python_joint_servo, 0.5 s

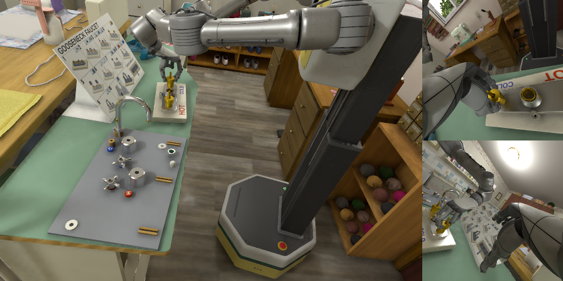R joints 59 66 -87 87 21 31 52, 699 -210 1031, 27 55 -79, 35 70 62, 104, tips 9 -10 133, 25 112 135, 6 113 135, -11 113 131. L joints 76 20 -77 61 120 -76 -89, 631 -33 924, 0 -1 -100, 72 69 -1, 29, tips 15 -27 134, 27 -72 136, 7 -73 135, -11 -47 60. Torso joints 814. Base. Camera 266 935 1479, 11 -75 -66, -96 -25 12
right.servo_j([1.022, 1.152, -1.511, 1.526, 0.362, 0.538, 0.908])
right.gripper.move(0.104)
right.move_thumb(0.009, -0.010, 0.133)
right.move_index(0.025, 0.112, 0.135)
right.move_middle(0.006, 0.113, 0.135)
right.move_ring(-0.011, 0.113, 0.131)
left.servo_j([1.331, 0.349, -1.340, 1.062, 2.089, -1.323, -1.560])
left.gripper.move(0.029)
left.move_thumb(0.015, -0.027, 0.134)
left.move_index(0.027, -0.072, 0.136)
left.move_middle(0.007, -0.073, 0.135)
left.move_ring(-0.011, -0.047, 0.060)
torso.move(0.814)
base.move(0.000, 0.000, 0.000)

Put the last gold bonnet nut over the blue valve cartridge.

right.servo_j([1.022, 1.151, -1.512, 1.524, 0.362, 0.539, 0.908])
right.move_middle(0.007, 0.113, 0.135)
left.servo_j([1.330, 0.351, -1.341, 1.067, 2.083, -1.316, -1.538])
left.gripper.move(0.032)
left.move_thumb(0.015, -0.025, 0.134)
left.move_index(0.027, -0.073, 0.136)
left.move_middle(0.007, -0.074, 0.135)
left.move_ring(-0.011, -0.046, 0.060)
